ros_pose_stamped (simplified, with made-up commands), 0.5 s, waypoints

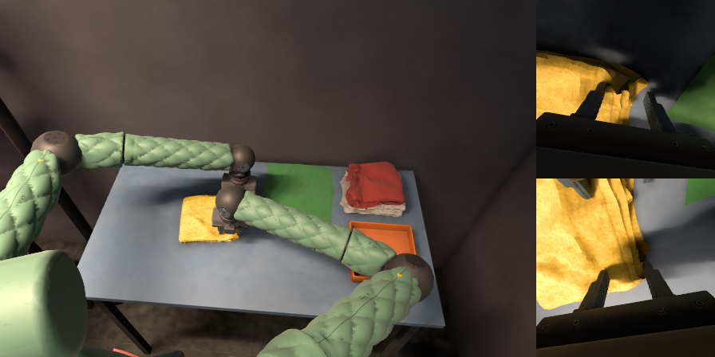R 644 -103 26, 12 11 -99, 8 -99 -10, 53. L 757 -107 25, -13 10 -99, 7 -99 -11, 59. Base. Camera 10 -309 1097, 63 8 -77, 11 -99 -1
right_pose: {position: {x: 0.6437, y: -0.1030, z: 0.0260}, orientation: {x: -0.996, y: -0.037, z: -0.060, w: 0.053}}
right_gripper: {position: 0.0531}
left_pose: {position: {x: 0.7573, y: -0.1074, z: 0.0252}, orientation: {x: -0.996, y: -0.039, z: 0.061, w: 0.054}}
left_gripper: {position: 0.0593}
base: {forward: 0.0000, left: 0.0000, turn_left: 0.000}

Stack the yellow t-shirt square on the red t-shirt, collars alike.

right_pose: {position: {x: 0.6426, y: -0.1053, z: 0.0157}, orientation: {x: -0.996, y: -0.036, z: -0.063, w: 0.059}}
left_pose: {position: {x: 0.7579, y: -0.1064, z: 0.0151}, orientation: {x: -0.996, y: -0.039, z: 0.063, w: 0.059}}
